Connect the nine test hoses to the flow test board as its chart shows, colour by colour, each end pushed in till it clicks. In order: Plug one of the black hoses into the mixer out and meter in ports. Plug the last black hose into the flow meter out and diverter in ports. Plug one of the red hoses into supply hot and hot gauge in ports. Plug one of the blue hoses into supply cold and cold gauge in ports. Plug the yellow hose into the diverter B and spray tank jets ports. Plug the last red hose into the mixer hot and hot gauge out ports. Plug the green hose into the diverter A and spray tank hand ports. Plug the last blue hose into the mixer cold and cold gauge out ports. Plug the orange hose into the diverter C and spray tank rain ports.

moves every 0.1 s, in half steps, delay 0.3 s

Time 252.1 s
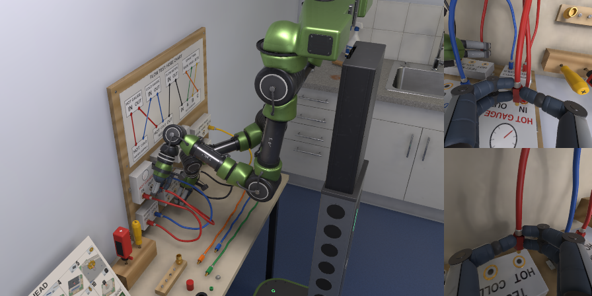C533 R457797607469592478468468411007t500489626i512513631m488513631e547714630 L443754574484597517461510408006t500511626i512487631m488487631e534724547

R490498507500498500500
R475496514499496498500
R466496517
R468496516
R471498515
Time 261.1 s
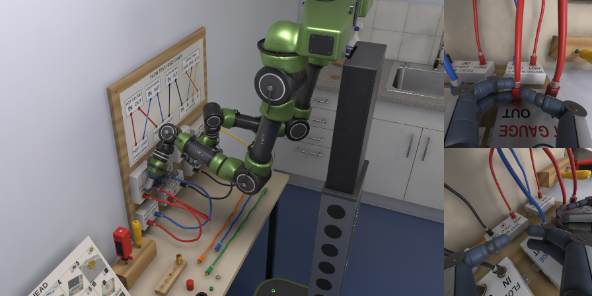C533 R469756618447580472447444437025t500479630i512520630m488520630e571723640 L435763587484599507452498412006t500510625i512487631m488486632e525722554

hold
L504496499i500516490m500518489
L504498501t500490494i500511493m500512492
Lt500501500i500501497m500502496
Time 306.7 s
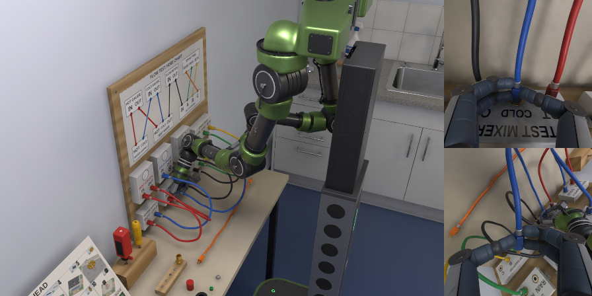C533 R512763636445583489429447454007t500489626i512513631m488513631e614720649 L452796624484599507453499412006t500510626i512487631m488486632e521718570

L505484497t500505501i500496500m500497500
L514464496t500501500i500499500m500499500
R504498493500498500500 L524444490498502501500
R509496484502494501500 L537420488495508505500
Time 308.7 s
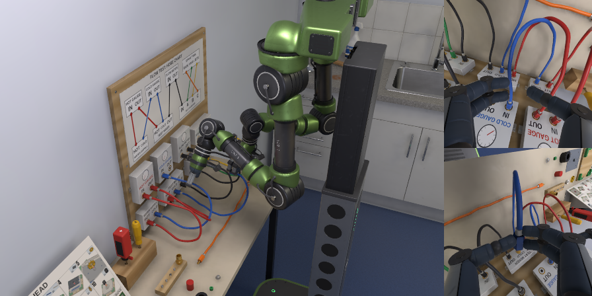C533 R505760608457582463460446426007t500489626i512513631m488513631e596724648 L470756589473592530475523406024t500522630i512480630m488480630e554723533

R366502526520490495500t500516490i500483490m500483490 L531512465507472496500
R369510523523492494500t500516489m500483489 L526512481503474497500
R380516520521492491500 L521512491501474498500
R407518513519494491500 L516512501500480500500
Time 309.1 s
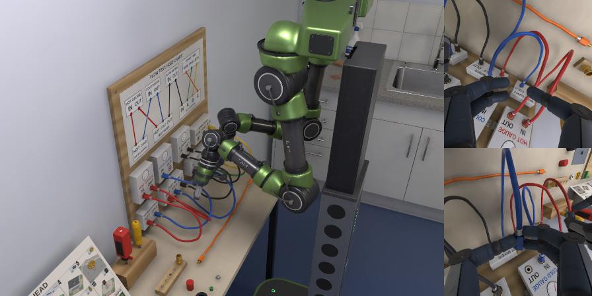C533 R483759610461586467466453418007t500490625i512513631m488513631e575724640 L475758578470590532492531405024t500522630i512480630m488480630e563721528

R436514507512496493500 L512508503500484500500
R468508503
Rt500514491i500484490m500484490
R499498502502500501500t500511494i500487492m500487492
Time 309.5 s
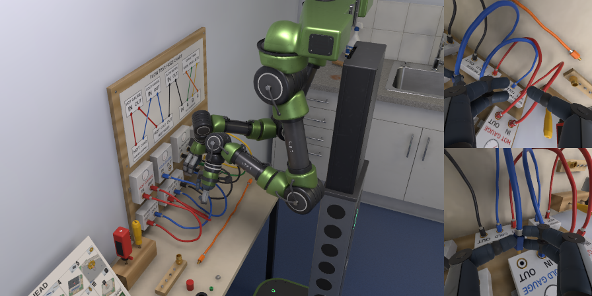C533 R463762614467591476468465412007t500490625i512513631m488514631e557719635 L478760577466590528506532405024t500522630i512480630m488480630e564720526

Rt500510495i500488493
R502498501
hold
L502500501
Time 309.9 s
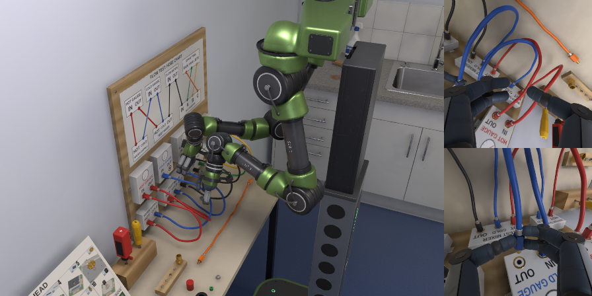C533 R460763614468592477468467411007t500490626i512513631m488514631e555718635 L479761577466590527508532406024t500522630i512480630m488480630e564720526

hold
L503500503
R504498501
hold
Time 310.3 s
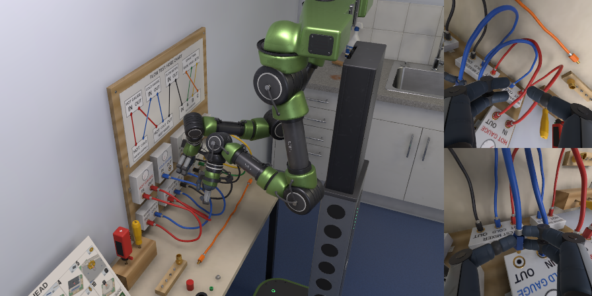C533 R460763614468592477468467411007t500490626i512513631m488513631e555718634 L479761577466590527508532406024t500522630i512480630m488480630e564720526

hold
R487498509500498500500
R470496516501496498500
R463496521
R465498519
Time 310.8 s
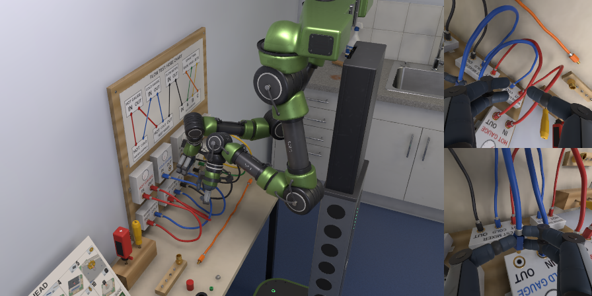C533 R460763614468592477468467411007t500490626i512513631m488513631e554718635 L479761577466590527508532406024t500522630i512480630m488480630e563720526

R471498515
R476498512
R485496508
hold
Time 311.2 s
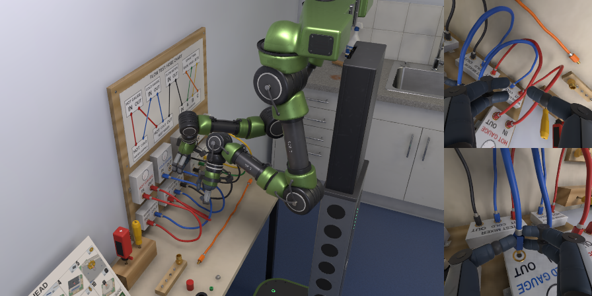C533 R454763617470592477470468410007t500490626i512513631m488513631e549716635 L479761577466590527508532406024t500522630i512480630m488480630e563720526

Rt500513492i500486491m500486491
Rt500514491i500484491m500484490
Rt500516489i500483489m500482489
hold
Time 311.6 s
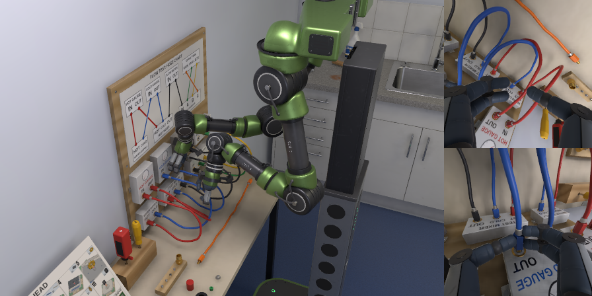C533 R452763618470593477470468410007t500490626i512513631m488514631e547715635 L479761577466590527508532406024t500522630i512480630m488480630e564720526

R494498507
R485496510
R475496514
R471496515
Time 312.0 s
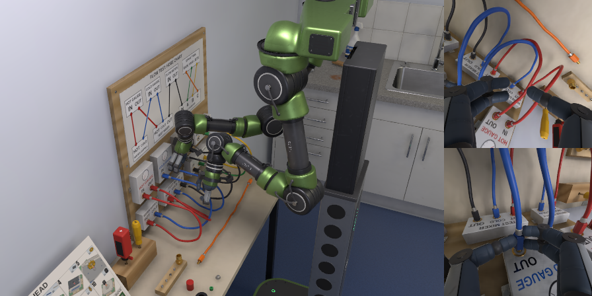C533 R452763618470593477470468410007t500490626i512513631m488514632e547715635 L479761577466590527508532406024t500522630i512480630m488480630e563720527

R470496516
R473496515499502502500
R487496509
R501496502
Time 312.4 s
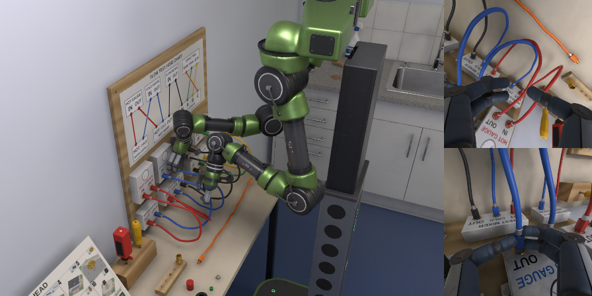C533 R450763619470593477470468410006t500490626i512513631m488514632e544713635 L479761577465590527508532406024t500522630i512480630m488480630e563720527

R509498498
R511498499
hold
L506498500
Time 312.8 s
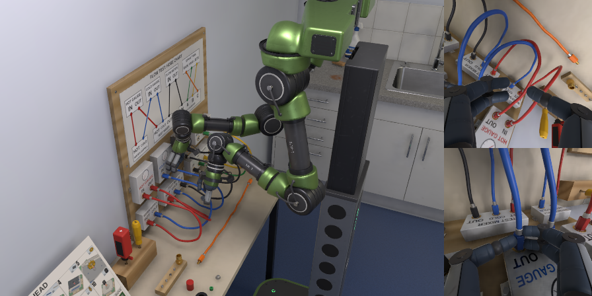C533 R450763619470592477470468410006t500490626i512513631m488514632e545714635 L479761577466590527508532406024t500522630i512480630m488480630e563720527

hold
hold
R504498501
Rt500510494i500488493m500488492
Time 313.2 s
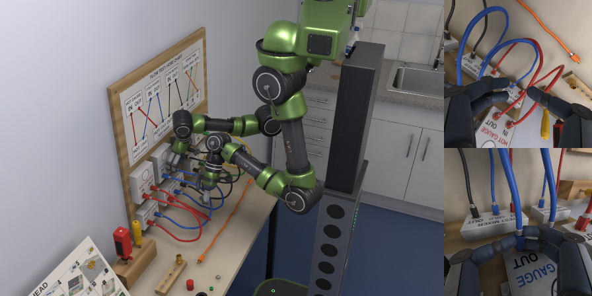C533 R450763619469592477470468410006t500490626i512513631m488514632e546714635 L479761577466590527508532406024t500522630i512480630m488480630e564720526

R504498501t500498500i500498497m500498496
Rt500490503i500506499m500505498
R505492504t500488504i500507499m500507499
R511484505t500488505i500507500m500507500
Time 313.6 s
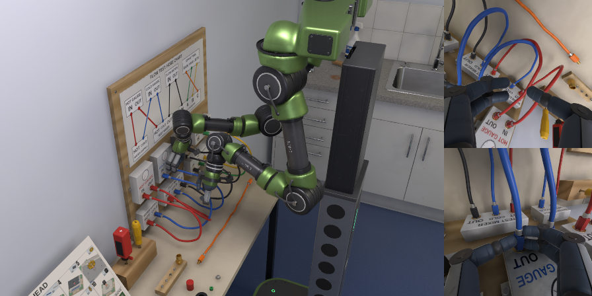C533 R450763619470592477470468410007t500490626i512514631m488514632e545714635 L479761577466590527508532406024t500522630i512480630m488480630e564720526

R523470507499502502500t500495502i500504500m500504500 L504500499500498500500
R541458508499504504500i500501500m500501500 L507502496500496500500
R571456508495510511500t500501499 L515506485501490498500
R598460507493516519500 L524510476501486498500
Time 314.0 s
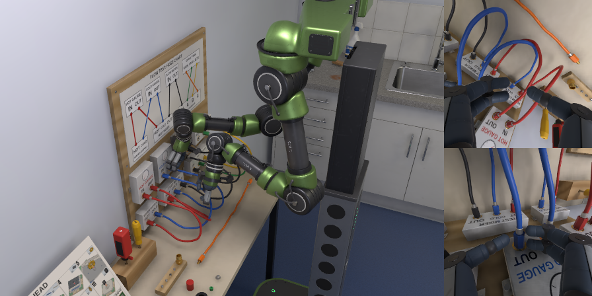C533 R451761619469592477469468410026t500477630i512521630m488521631e547715635 L479761577466590527509532406024t500522630i512480630m488480630e564720526

R623472508489524524500 L533516464501478498500
R637484510487532525500t500501500 L539522457501474498500
R644498514486538521500 L541526451501472498500
R643510518485542516500 L539528451501470498500
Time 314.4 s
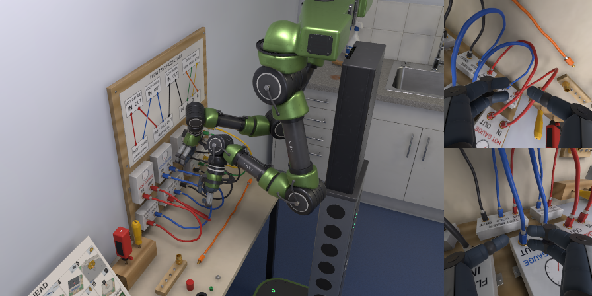C533 R464754620460589477465462414025t500478629i512520630m488520630e562721638 L482763574465590525516532407024t500522630i512480630m488480630e567719524

R640520521487544511500 L537532452499470498500
R634530526488546505500 L535534452499470498500
R629538529490546499500 L534536454499470498500
R622544533491548495500 L532538455501470498500
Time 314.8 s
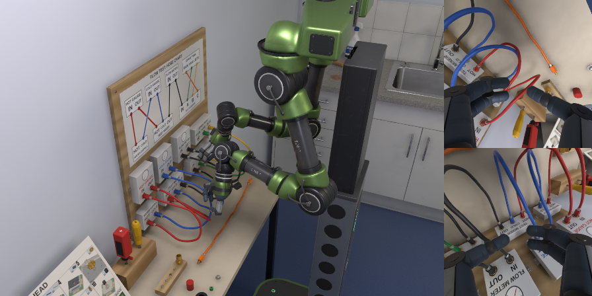C533 R488755623445581481452451427025t500479629i512520630m488520630e589724644 L488767565462591519532532411024t500522630i512480630m488480630e574716521

R615550535493548494500 L529542458499470498500
R608554537495548490500 L524542461499470498500
R601560539497546489500 L519544462499470498500
R593562539498546487500 L516546465499470498500
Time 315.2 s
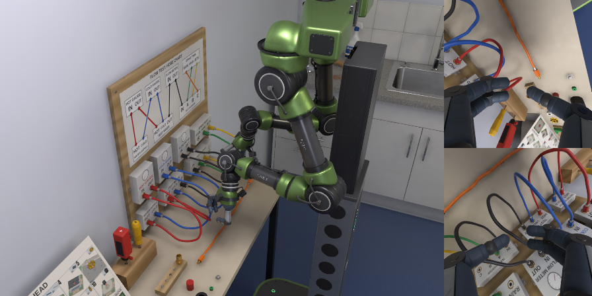C533 R508761628442581493434448446024t500479629i512520630m488520630e608722652 L493774557461591512547531417024t500522630i512480630m488480630e580713520

R586564541498546485500 L514548466499472498500
R580564541499548483500 L511548470499472498500
R573566542499548481500 L506550471501472498500
R565566541501548482500 L501550473501472498500
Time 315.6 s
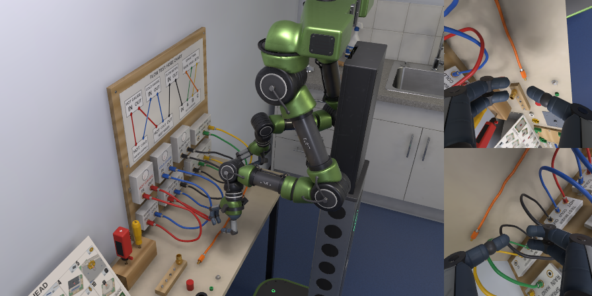C533 R524772635447585506419452467024t500479629i512520630m488520630e620718656 L496781551460592505561530427024t500522630i512480630m488480630e583712522

R557568541501546482500 L496552476499472498500
R549570541501546484500 L494552477499474498500
R538572542501546484500 L491552479499474496500
R531574544502546484500 L487552480499474496500
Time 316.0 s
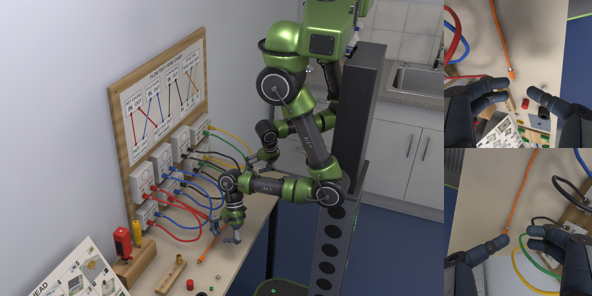C533 R536783642460590519408461491024t500479629i512520630m488520630e624716655 L497790546461592498572529437024t500522630i512480630m488480630e583713527

R519574549502546486500 L482550484499474498500
R509572550502544486500 L474546488499476498500
R487560552501536490500 L463536498499480498500
R467544551500526492500 L450526509501484498500
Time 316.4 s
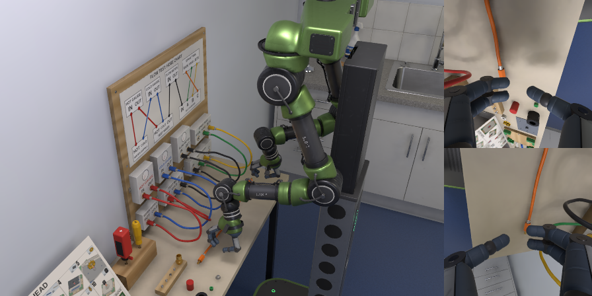C533 R542796650475592529406469516024t500479629i512520630m488520630e622718650 L495799543464593492582527449024t500522630i512480630m488480630e579716532

R446524545501516496500 L438514520
R433510539 L437506526
R439502530 L447502524
R454500522 L464500517
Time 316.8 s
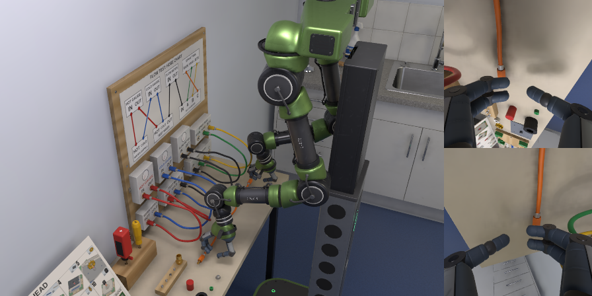C533 R539804658485593532409474533024t500479629i512520630m488520630e613721643 L487804544466593488587526458024t500522630i512480630m488480630e570720536

R474498511 L481498509
hold
hold
hold
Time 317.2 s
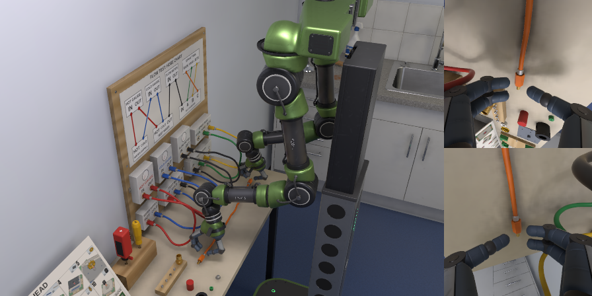C533 R530805663486593533409474534024t500479629i512520630m488520630e604723643 L480804547466593488587526458024t500522630i512480630m488480630e563722537

Li500500501
hold
hold
R500500500m500500501 L498500499
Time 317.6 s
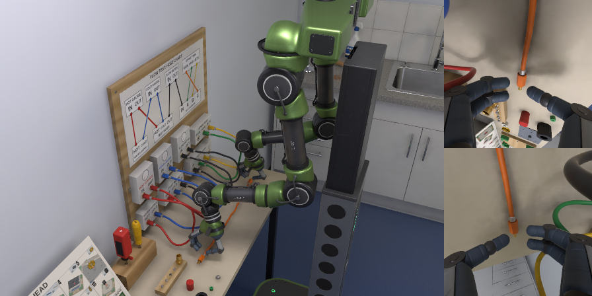C533 R529804663486593533409474534024t500479629i512520630m488520630e604723643 L480804547466593488587526458024t500522630i512480631m488480630e562722537

hold
hold
hold
R499512498497500495500 L500510500497500495500i500500499
R499524498496502491500 L498524499495500490500
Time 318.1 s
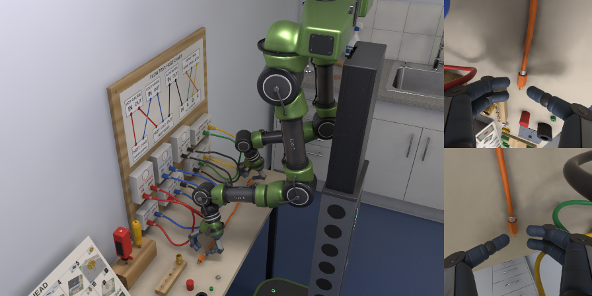C533 R529804663486593533409474534024t500479629i512520630m488520631e603723643 L479804547466593488587526458024t500522630i512480631m488480630e562722538

R499538498496502486500 L498538499493498488500
R498544499496502486500 L498544499494498486500
R498536499496502491500m500500499 L498536499495498490500i500499500
R500526500 L500526500
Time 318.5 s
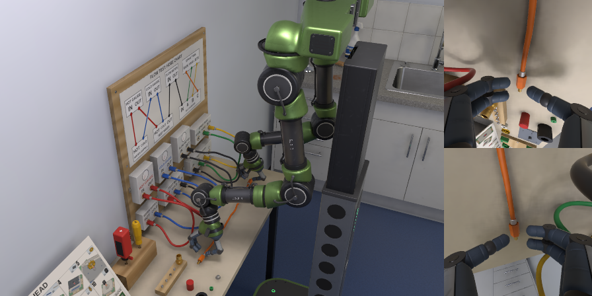C533 R529808662490594532409478534024t500479629i512520630m488520631e600724643 L479808547470594486588522457024t500522630i512481630m488480630e558723538

hold
Ri500500501
Rt500499501
hold
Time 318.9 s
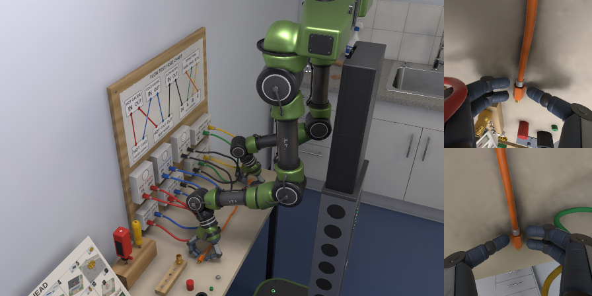C533 R529812662493595531408482536023t500480629i512520630m488520630e596724643 L479812547474595483589517458023t500521629i512480630m488480630e554723540

R500504500499500498500t500497502
Lt500502502
hold
Rt500503501i500495500m500495500 L502504501t500497501i500505500m500505500
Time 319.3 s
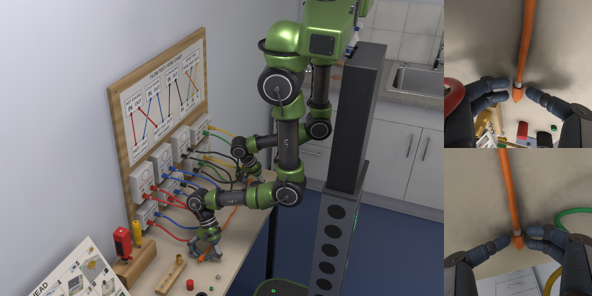C533 R529813662493595530408482536022t500481628i512520631m488520630e596724643 L479813547474595483589517457023t500520628i512480630m488480630e554724540

R500506500 Lt500496501
R500508500t500504501i500495500 L500508500m500505500
R500510500t500504501i500495500m500495500 L500508500t500496501i500505500m500505500
R498510501t500503501i500495500m500495500 L498510499t500497501i500505500m500505500
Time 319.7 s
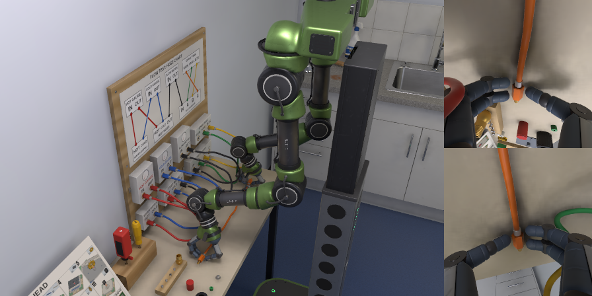C533 R529813662494595530408483536017t500483629i512517631m488517630e596724643 L479813547474595483589517457017t500517628i512483630m488483630e554724540

R498510501t500498501i500495500m500501500 Lt500502501m500499500
R498510501t500503499i500496498m500496498 Lt500498499i500503498m500504498
Rt500511494i500490494m500490494 Lt500490494i500509495m500510494
R498508501t500518488i500485491m500484491 L498506499t500483489i500514492m500516491
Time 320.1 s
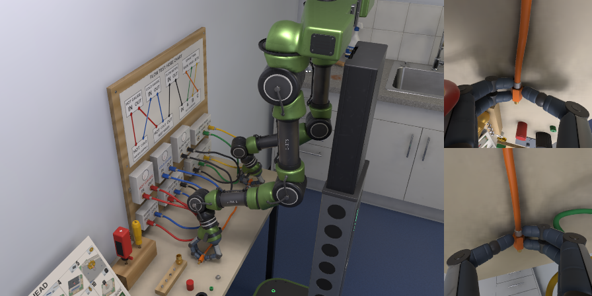C533 R530813662494595530408483536011t500486628i512513631m488515631e596724643 L480813547474595483589517457011t500514628i512486631m488485631e554724540

R498500499500500500500t500519487i500484490m500483490 L500498500t500482487i500516491m500517490
R500486500501500502500 L502484501503500505500t500483489i500515492
R502464499504500507500t500517489 L502462499504500509500
R514446494505500512500t500515490 L514442494505500512500t500487492i500515492m500516491
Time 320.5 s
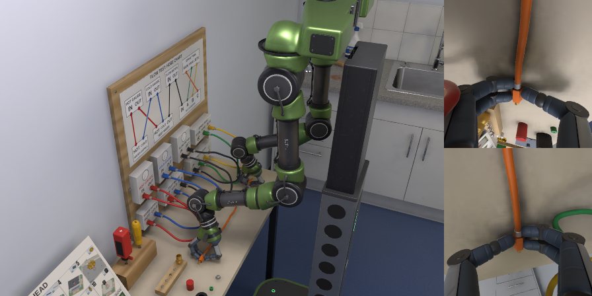C533 R529813662494595530408483536008t500488626i512512630m488514631e596724643 L480813547474595483589517457008t500512626i512487629m488486630e554724540

R530432488505500512500t500514491i500485491m500484490 L531428486505500512500t500490495i500512493m500513493
R554430480504500509500t500511494i500487493m500487492 L549428481505500510500t500491496i500511494
R570432474502498507500 L565432475504502507500t500489494i500513492m500514492
R574438482501494504500t500513492i500486491m500485491 L571442485503508503500t500487492i500515491m500515491
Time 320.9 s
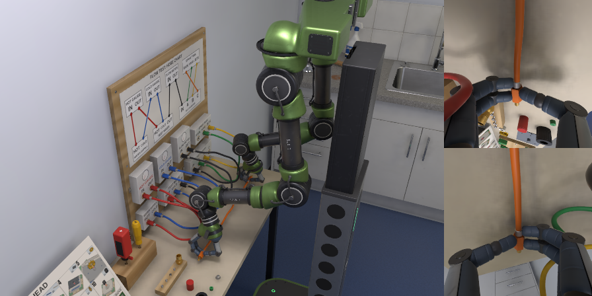C533 R531806662488594532409477535007t500490625i512513631m488514631e603723643 L481806546469594486588523458006t500510625i512487631m488486631e561722538

R570438497498486506500t500514491i500484490m500483490 L568450503505516504500t500485490i500516490m500517489
R555434520496476507500t500515490i500483490 L562456530508526502500
R535428539495468509500m500483489 L558462552510534503500t500486491i500515491m500516490
R516424552495464509500t500514492i500485491m500484490 L555466568512540503500t500489494i500512493m500513492
